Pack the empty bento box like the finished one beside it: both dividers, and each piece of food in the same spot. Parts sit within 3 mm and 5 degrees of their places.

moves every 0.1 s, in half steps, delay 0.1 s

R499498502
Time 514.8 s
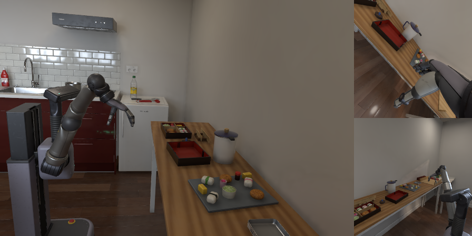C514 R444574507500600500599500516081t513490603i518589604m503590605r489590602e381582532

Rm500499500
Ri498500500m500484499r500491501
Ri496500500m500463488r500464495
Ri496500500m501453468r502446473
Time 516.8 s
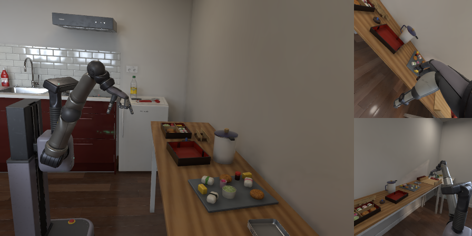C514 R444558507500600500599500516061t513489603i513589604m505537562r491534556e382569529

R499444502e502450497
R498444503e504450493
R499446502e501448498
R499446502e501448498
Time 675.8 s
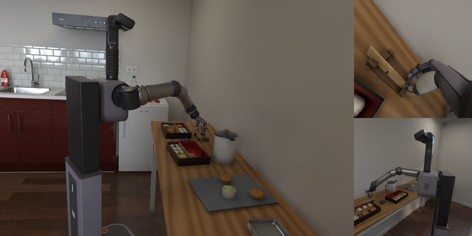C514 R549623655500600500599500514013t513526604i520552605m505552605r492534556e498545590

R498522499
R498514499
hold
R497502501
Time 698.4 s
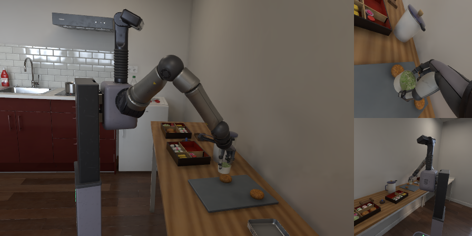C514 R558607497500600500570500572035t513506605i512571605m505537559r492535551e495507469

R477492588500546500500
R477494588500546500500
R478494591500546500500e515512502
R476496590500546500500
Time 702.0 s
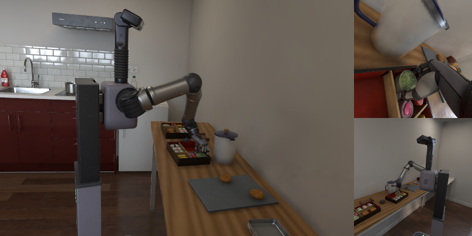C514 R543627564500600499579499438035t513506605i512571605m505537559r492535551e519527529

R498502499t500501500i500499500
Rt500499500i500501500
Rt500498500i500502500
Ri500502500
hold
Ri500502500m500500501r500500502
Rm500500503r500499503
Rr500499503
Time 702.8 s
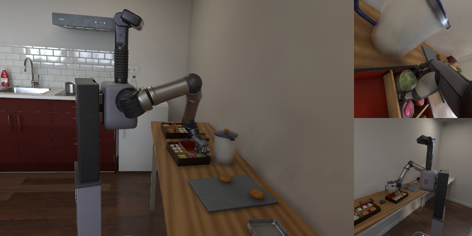C514 R543628564500600499579499438039t513504605i512574605m505537559r492535552e519528529

hold
Rm500500501r500500501
Rm500500501r500500501
R497496501
R497484501
R497468501t500498500i500503500
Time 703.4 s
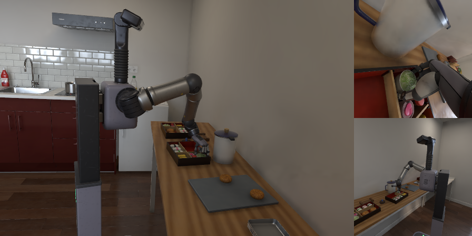C514 R543627564500600499579499438039t513504605i513574605m505537562r492534555e519527529

R501448494500498500500
R507436483
R523436456500494500500
R539446428500492500500
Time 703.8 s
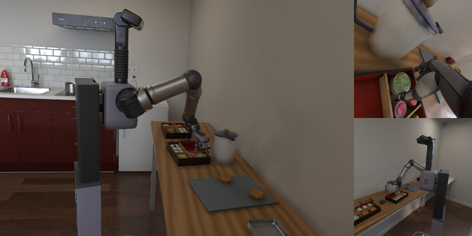C514 R543619562500600500579499439042t512502605i512577605m505537562r492534555e518520523

R553460404500490500500
R561472394500490500500
R564480389500490500500
R564486389500490500500
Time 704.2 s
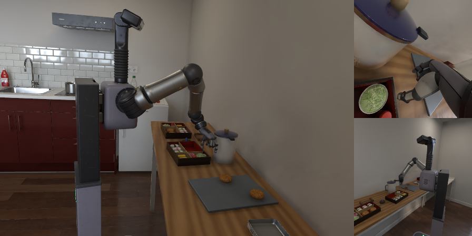C514 R553612546500600500583500444042t512502605i512577605m505537562r492534555e517515506

R563490386500490500500
R563492386500490500500
R563494386501490498500
R562496388501490498500
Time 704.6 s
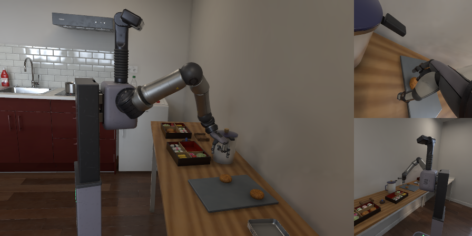C514 R564611527500600500586501449042t512502605i512577605m505537562r492534555e514515490

R562498388498490499500
R562500388498490499500
R565502387498490499500e483528437
R565508387500492500500
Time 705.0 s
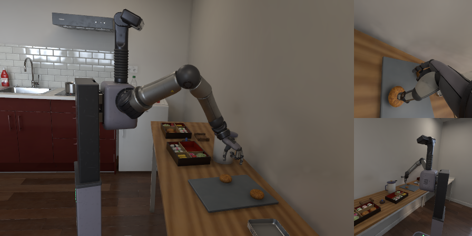C514 R575611507500600500589500454042t512502605i512577605m505537562r492534555e511518478

R564512389500492500500
R560518391500490500500
R555524405499490497500
R547530418499490497500
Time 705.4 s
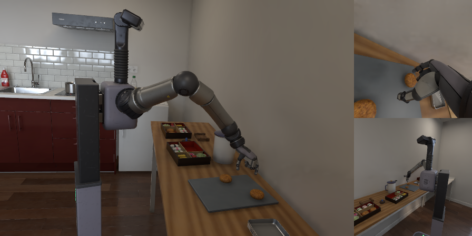C514 R586613488499600501591501459042t512502605i512577605m505537562r492534555e510524471

R534532441499490497500
R523530460500490500500
R512520479
hold
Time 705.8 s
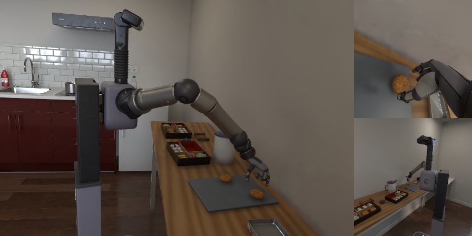C514 R592619478500600501594500465042t512502605i512577605m505537562r492534555e512530470

hold
hold
R496516500
R495532497498500499500
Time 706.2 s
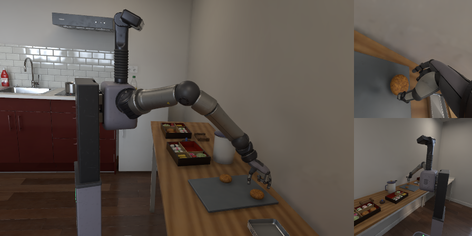C514 R592620477500600501594500465042t512502605i512577605m505537562r492534555e512531470

R497540498
R498538499
R499528502
R498520503
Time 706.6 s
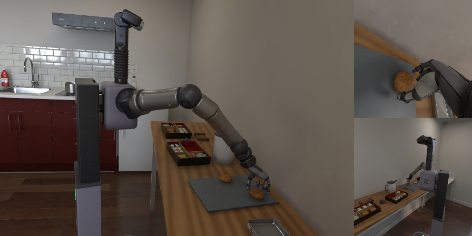C514 R592627477500600500594500465042t512502605i512577605m505537562r492534555e514534471

R499512502
R497508501
hold
hold
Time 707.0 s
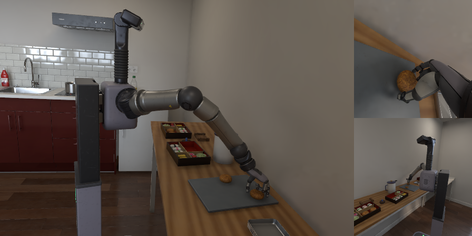C514 R592629477500600500594500465042t512502605i512577605m505537562r492534555e515535472

hold
Rt500504500i500496500
hold
Rt500504500i500496500
Rt500504500i500496500
Ri500496500
Rt501500500i500499500
Rt500502500i500497500m500500499r500500499
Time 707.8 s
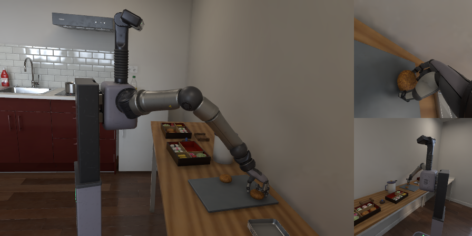C514 R592629477500600500594500465036t512506605i512572605m505537562r492534555e515535472

Rt500503500i500496500m500500498r500500498
Rm500500497
Rt500504500r500500498
Rm500500498r500501498
hold
R499496502
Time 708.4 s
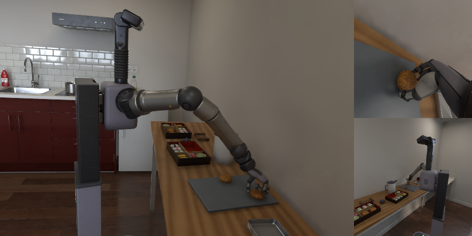C514 R592629477500600500594500465035t513506604i512572605m505537559r492535552e515535472

R499482502
R499462502
R496436502
R490420506500498500500
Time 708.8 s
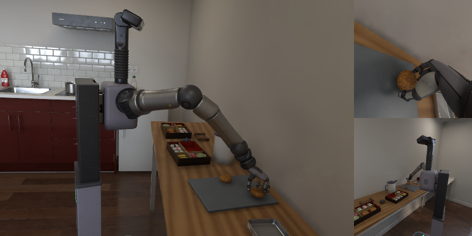C514 R592624477500600500594500465035t513506604i512572605m505537558r492535552e514532471

R464420530500490500500e456450468
R436434555500480500500e448452461
R412454581500472500500e446456462
R402468594500468500500e452464470
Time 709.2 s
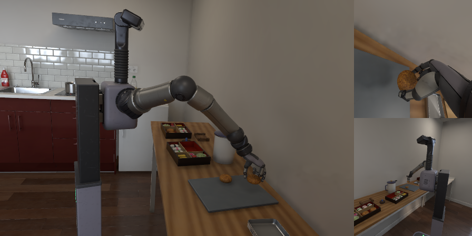C514 R584613484501600500597500474035t513506604i512572605m505537558r492535552e506524465

R401478605500468500500e462472478
R403484608500468500500e473480487
R407488610499468502500e484484496
R410490612499468502500e495488504
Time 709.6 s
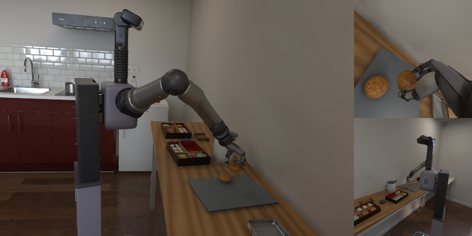C514 R568610502501600500600499493035t513506604i512572605m505537558r492535552e500520462

R415490617499468502500e506490513
R420492620500468500500
R423494622502466501500
R428496625502466501500
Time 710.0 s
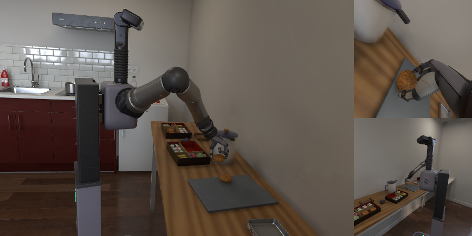C514 R554608522501600500599499512035t513506604i512572605m505537558r492535552e502518466

R432498627502468501500e544490564
R434498631500468500500e548490578
R441500632500468500500t499503500i501496500e548492590
R444500634500468500500e544492601
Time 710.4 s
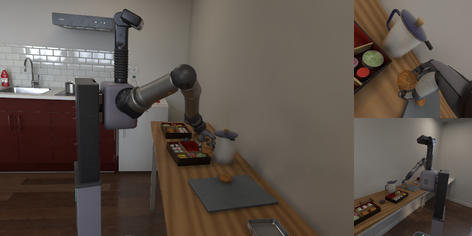C514 R543608543501600499595499531035t513506604i512572605m505537558r492535552e510516479

R450502635502468501500
R454504637502468501500
R458506637502468501500
R462508639502466501500
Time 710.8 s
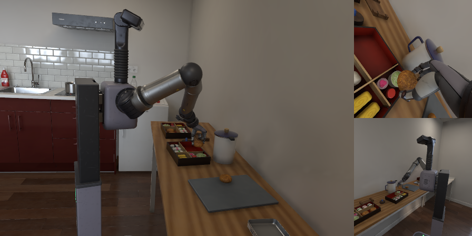C514 R535609566500600499588500548035t512506604i513571605m505537558r492535552e516515499

R466512640502466501500e513516614
R472518638500466500500e510528612
R479524626500468500500e505532600
R483528610500468500500
